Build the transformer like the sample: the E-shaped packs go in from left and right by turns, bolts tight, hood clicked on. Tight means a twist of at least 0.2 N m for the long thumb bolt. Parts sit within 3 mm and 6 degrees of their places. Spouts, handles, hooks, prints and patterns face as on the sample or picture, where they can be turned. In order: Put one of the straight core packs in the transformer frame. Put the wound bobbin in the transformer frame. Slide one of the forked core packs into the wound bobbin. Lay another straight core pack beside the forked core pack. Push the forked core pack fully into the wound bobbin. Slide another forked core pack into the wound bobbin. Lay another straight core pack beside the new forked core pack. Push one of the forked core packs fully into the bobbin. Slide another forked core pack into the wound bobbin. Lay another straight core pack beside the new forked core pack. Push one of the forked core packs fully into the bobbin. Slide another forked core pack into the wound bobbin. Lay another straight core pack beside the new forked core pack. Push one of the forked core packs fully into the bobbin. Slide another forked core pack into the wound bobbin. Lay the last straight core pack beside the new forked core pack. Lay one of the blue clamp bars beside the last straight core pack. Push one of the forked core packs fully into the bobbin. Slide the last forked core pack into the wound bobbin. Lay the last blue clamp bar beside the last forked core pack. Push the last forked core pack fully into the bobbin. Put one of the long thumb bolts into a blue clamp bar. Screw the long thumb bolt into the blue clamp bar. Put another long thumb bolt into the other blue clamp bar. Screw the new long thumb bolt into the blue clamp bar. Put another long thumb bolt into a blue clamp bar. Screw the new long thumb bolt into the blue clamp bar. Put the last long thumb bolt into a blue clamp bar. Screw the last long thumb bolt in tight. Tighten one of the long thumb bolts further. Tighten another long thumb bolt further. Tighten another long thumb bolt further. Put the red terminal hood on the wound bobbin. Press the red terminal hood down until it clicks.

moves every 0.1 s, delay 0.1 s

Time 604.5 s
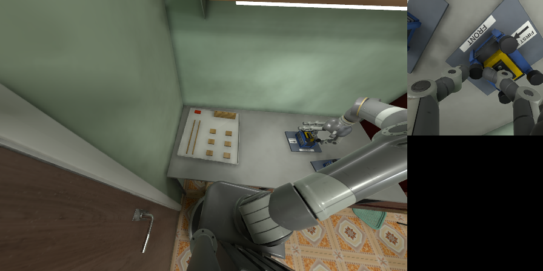C558 R681683358500600500435500576019t500479677i530626656m500521677r470625657e623573289

R499500501500540500500
R499500501500549500500
R499500501500550500500e495497507
R499500501500550500500
R500500501500549500500
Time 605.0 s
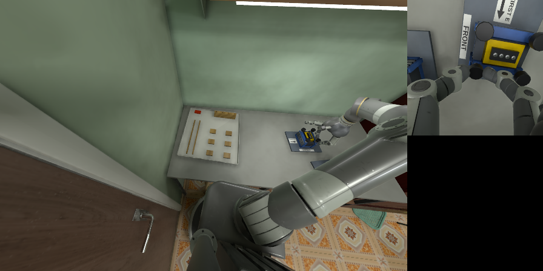C558 R680683358500600499501501600019t500480677i530626656m500521677r470625657e621571292

R500500501500549499500
R500500501500550499500
R500500500500550500500
R500500500500546500500e495498506
R501500500500528500500
